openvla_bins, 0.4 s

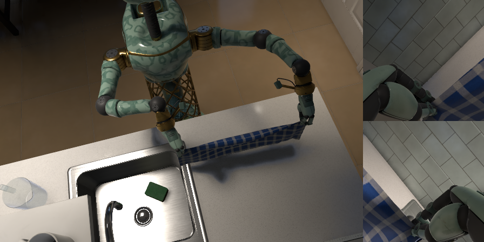R -2 111 1110, 19 57 80, 33 73 -60, 0, tips 13 33 105, 18 41 105, 4 41 105. L 436 3 1103, 16 58 80, -23 -76 60, 0, tips 12 -32 105, 19 -42 105, 5 -41 105. Camera 2182, -11 -41 -91

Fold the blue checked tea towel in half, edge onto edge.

130 136 123 128 128 128 1 128 128 128 128 128 128 128 128 128 130 135 123 130 128 128 0 128 128 128 128 128 128 128 128 128
